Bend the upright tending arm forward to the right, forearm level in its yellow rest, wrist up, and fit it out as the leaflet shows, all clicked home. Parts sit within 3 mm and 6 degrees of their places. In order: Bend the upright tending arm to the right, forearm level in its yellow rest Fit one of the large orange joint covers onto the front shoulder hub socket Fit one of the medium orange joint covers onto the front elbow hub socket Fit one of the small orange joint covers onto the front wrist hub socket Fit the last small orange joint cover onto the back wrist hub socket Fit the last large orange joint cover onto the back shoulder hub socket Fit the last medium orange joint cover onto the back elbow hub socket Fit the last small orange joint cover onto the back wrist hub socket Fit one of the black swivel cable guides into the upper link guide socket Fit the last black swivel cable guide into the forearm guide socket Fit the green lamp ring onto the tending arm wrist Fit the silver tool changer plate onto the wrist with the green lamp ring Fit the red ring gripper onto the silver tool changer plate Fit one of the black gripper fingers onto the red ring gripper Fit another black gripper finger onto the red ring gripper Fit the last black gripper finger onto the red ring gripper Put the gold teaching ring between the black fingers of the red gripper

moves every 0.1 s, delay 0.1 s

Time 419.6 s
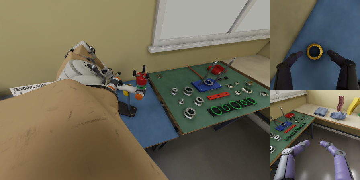C548 R655556219565551555565500424029t500477646i500523647e599534130 L462663413530591530571500429070t500544646i500457647e439555356 E560547

L502514501
L501509499
L500503499
hold
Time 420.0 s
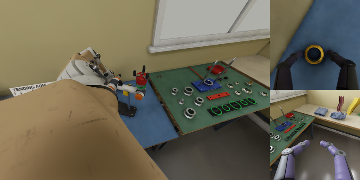C548 R655556219565551555565500424029t500477646i500523647e599534130 L463668414530591530571500429070t500544646i500457646e442560356 E560547

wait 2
Lt500495500i500505500
L499498499
Li500505500
L499498499t500495500i500505500
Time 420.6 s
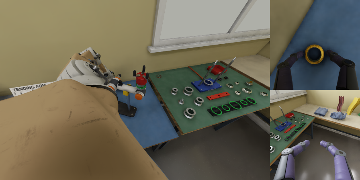C548 R655556219565551555565500424029t500477646i500523647e599534130 L463668414530591530571500430062t500540646i500461646e442560356 E560547

Lt500495500i500505500
Lt500495500i500505500
Lt500495500i500505500
Lt500498500i500501500
